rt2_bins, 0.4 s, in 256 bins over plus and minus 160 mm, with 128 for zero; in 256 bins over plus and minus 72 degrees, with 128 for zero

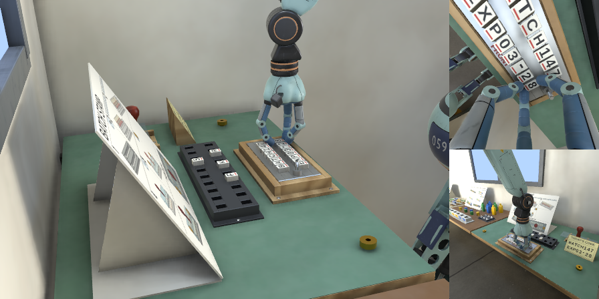R 418 -122 870, 0 0 -100, 42 -91 0, 19, tips 0 -10 146, 28 16 148, -8 5 147. Base. Camera 880 904 1307, -27 -88 -38, -95 32 -5

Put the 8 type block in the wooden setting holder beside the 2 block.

0 128 128 128 128 128 128 212 128 125 128 133 131 129 125 129 129 128 128 128
